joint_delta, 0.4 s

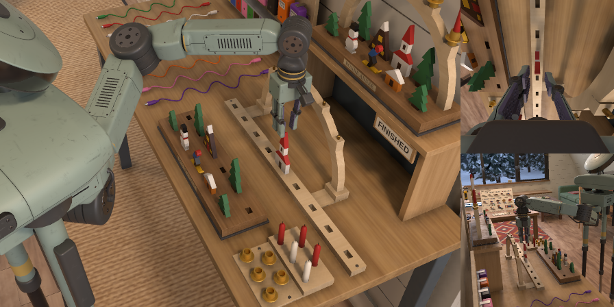R joints -35 109 80 92 70 98 52, 729 -122 169, 0 0 -100, 93 -37 0, 28. Torso joints 610. Base. Camera -88 -684 1004, 54 49 -69, 68 -73 1

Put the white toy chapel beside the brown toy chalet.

R497488510513513486496500 B500500500
